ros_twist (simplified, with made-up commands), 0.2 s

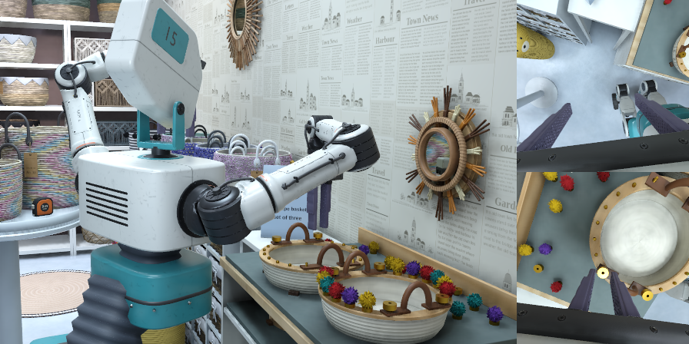R 499 -104 928, 0 0 -100, -99 13 0, 31. L 327 296 1156, 0 0 -100, 0 -100 0, 128. Base. Camera -646 -1027 1274, 70 70 -14, 71 -70 2

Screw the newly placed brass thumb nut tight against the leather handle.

right_twist: {linear: {x: 0.001, y: 0.000, z: -0.001}, angular: {x: 0.00, y: -0.01, z: 2.19}}
right_gripper: {position: 0.031}
left_twist: {linear: {x: 0.000, y: 0.000, z: 0.000}, angular: {x: 0.00, y: 0.00, z: 0.00}}
left_gripper: {position: 0.128}
cmd_vel: {linear: {x: 0.000, y: 0.000}, angular: {z: 0.00}}
